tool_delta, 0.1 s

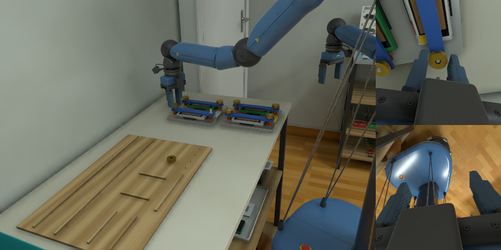R 607 486 1398, 0 100 0, 87 0 50, 94. L -85 504 1250, 0 100 0, -74 0 -67, 33. Base. Camera 567, -3 44 90, 100 6 0

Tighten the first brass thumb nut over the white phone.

L500500500500500503487 B500500500
